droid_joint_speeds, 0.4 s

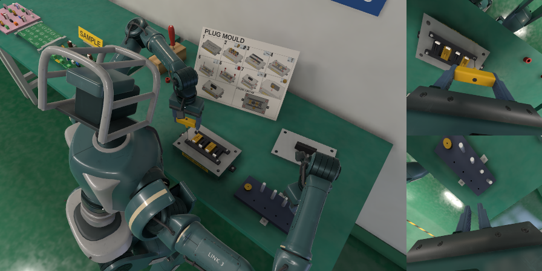R joints 130 76 -108 105 -75 109 -46, 381 -401 181, -1 0 -100, 97 -24 -1, 16. L joints 116 28 -89 122 -64 90 -55, 306 60 153, 0 1 -100, -53 85 1, 75. Torso joints 259. Base. Camera -48 -517 944, 37 49 -79, 82 -57 2

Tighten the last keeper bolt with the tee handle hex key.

[-0.01, 0.00, 0.00, 0.00, 0.00, -0.01, 0.00, 0.86, 0.01, 0.00, 0.00, -0.02, 0.02, 0.01, 0.03, 0.40, 0.002, 0.000, 0.000, 0.000]
